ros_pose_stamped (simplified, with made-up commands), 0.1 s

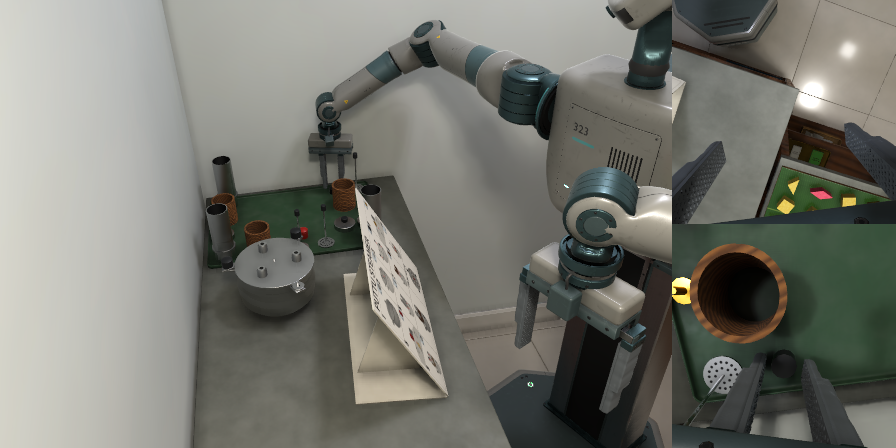R 197 -828 37, 0 0 -100, 73 -69 0, 39. L 548 250 398, 0 0 -100, 0 100 0, 128. Base. Camera 1094 558 1050, -44 -69 -58, -82 57 -5
right_pose: {position: {x: 0.1974, y: -0.8281, z: 0.0367}, orientation: {x: -0.918, y: -0.396, z: 0.000, w: 0.001}}
right_gripper: {position: 0.0387}
left_pose: {position: {x: 0.5476, y: 0.2505, z: 0.3984}, orientation: {x: 0.000, y: -1.000, z: 0.000, w: 0.001}}
left_gripper: {position: 0.1280}
base: {forward: 0.0000, left: 0.0000, turn_left: 0.000}

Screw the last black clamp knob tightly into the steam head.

right_pose: {position: {x: 0.1972, y: -0.8282, z: 0.0274}, orientation: {x: -0.919, y: -0.395, z: 0.000, w: 0.001}}
left_pose: {position: {x: 0.5477, y: 0.2503, z: 0.3984}, orientation: {x: 0.000, y: -1.000, z: 0.000, w: 0.001}}
